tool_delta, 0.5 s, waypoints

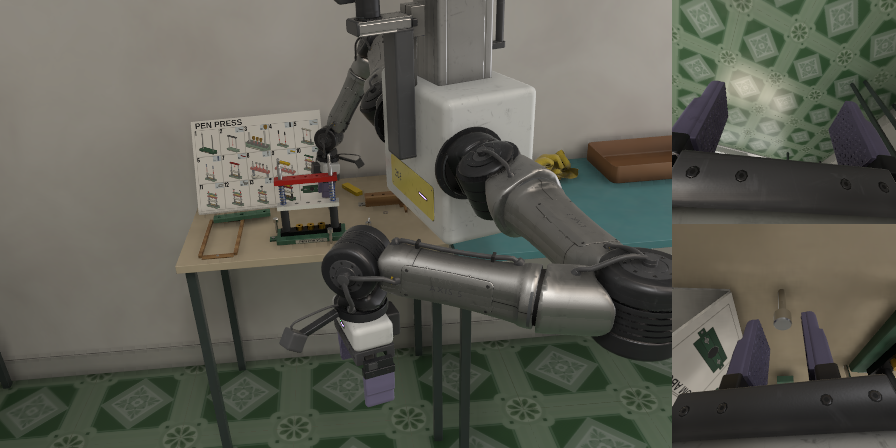R -95 804 1842, -13 99 -4, 29 0 -96, 32. L -5 578 701, 0 100 0, -30 0 95, 94. Base. Camera 1628, -4 45 89, 100 8 0

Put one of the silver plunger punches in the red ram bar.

R500500511500500500500 L500500500 B501500500
